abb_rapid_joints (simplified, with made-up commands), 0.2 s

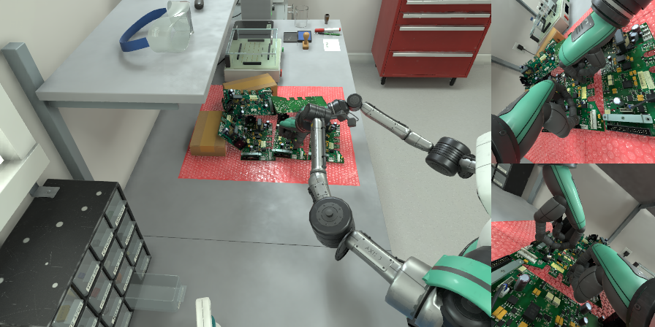R joints 78 15 -31 50 83 -54 -46, 772 -69 19, 28 44 -86, 57 64 51, 0, tips 21 44 80, 18 43 123, 6 43 74, -10 40 66, -22 39 60. L joints 101 6 -70 54 52 -72 21, 729 -4 36, 6 16 -98, -93 37 0, 0, tips 18 -42 106, 19 -56 107, 7 -43 68, -10 -41 60, -22 -40 55. Torso joints 135. Camera 113 659 829, 57 -43 -70, -63 -77 -4
T_ROB_R: MoveAbsJ [78.4,15.4,-30.7,50.2,82.9,-53.7,-45.8], v10, fine, tool0;
T_ROB_R: g_MoveTo 0.0;
T_ROB_R: Set_thumb [21.2,43.9,80.4];
T_ROB_R: Set_index [18.0,43.4,122.7];
T_ROB_R: Set_middle [5.9,43.5,74.3];
T_ROB_R: Set_ring [-10.2,39.9,66.2];
T_ROB_R: Set_little [-22.3,39.1,59.9];
T_ROB_L: MoveAbsJ [101.0,6.1,-69.9,53.9,51.6,-72.0,21.4], v10, fine, tool0;
T_ROB_L: g_MoveTo 0.0;
T_ROB_L: Set_thumb [18.2,-42.2,105.7];
T_ROB_L: Set_index [19.0,-55.7,107.4];
T_ROB_L: Set_middle [6.6,-43.5,67.6];
T_ROB_L: Set_ring [-9.6,-40.9,60.1];
T_ROB_L: Set_little [-21.8,-40.2,54.8];
Set_torso [135.0];

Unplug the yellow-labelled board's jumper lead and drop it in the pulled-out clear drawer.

T_ROB_R: MoveAbsJ [78.4,14.6,-31.0,47.4,82.9,-53.8,-47.5], v80, fine, tool0;
T_ROB_R: Set_thumb [21.1,44.4,80.7];
T_ROB_R: Set_index [20.0,34.1,118.0];
T_ROB_R: Set_middle [6.0,43.9,74.0];
T_ROB_R: Set_ring [-10.3,40.1,66.7];
T_ROB_R: Set_little [-22.3,39.1,59.8];
T_ROB_L: MoveAbsJ [101.8,5.4,-69.6,52.4,52.0,-72.2,20.5], v30, fine, tool0;
T_ROB_L: Set_thumb [19.2,-49.2,101.7];
T_ROB_L: Set_index [20.0,-49.6,104.4];
T_ROB_L: Set_middle [6.6,-44.5,65.6];
T_ROB_L: Set_ring [-10.6,-41.9,58.1];
T_ROB_L: Set_little [-20.7,-41.2,53.5];
Set_torso [134.0];
